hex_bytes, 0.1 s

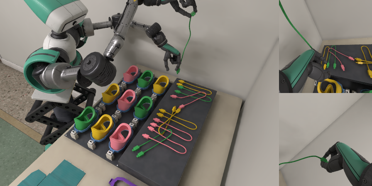R 208 274 776, 71 69 -16, 71 -70 10, 4, tips 16 34 124, 16 60 126, 6 45 63, -10 43 56, -22 42 51. L 176 594 847, 1 95 -32, -100 0 -3, 17, tips 15 -24 125, 15 -69 126, 6 -44 74, -10 -40 66, -21 -39 59. Base. Camera 740, 0 67 74, 100 0 0

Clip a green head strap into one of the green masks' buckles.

73276B83F8848018B3FF38008008008008008008008008008008008008008008007F780386C8017E47B4D0F800800800800800800800800800800800800800800800800800800
